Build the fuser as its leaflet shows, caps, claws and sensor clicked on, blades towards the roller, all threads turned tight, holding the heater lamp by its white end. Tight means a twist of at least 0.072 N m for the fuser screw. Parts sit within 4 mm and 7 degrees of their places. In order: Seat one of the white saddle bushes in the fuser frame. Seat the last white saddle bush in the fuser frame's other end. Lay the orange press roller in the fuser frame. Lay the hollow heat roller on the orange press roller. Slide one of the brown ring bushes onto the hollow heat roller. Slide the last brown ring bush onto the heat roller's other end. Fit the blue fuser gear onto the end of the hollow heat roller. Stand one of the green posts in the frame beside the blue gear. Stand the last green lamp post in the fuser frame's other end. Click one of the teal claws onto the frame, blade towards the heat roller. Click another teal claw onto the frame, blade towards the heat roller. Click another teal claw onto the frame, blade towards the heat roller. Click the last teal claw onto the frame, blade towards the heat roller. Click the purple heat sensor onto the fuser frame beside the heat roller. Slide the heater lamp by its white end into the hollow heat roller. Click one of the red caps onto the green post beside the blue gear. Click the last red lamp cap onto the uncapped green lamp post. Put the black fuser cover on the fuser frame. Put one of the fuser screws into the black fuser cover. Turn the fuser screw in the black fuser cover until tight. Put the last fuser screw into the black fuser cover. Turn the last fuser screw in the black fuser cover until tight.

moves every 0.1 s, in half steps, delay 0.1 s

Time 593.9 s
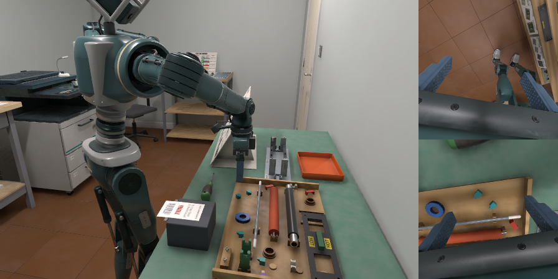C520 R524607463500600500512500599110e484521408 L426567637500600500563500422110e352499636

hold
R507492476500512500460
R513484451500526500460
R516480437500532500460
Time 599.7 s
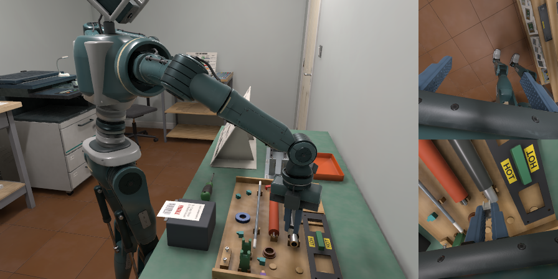C520 R550614400501600499587499451011e486522409 L426567637500600500563500422110e352499636

R513490579502530500500
R515488593502536500500
R513488587500534500500
R510490576500530502500
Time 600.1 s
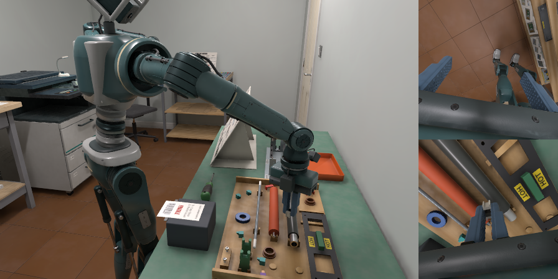C520 R553613416501600500575499434011e488521410 L426567637500600500563500422110e352499636

R513490577500530500500
R515490589502534500500
R516488605502540500500
R516486609500542500500
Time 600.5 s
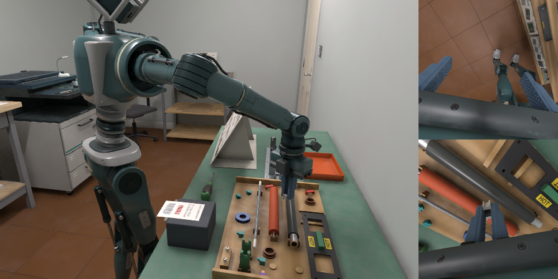C520 R556610434501600500558499418011e492522413 L426567637500600500563500422110e352499636

R514486595500536500500
R513490577500530500500
R512490575500530500500
R513488587500534500500
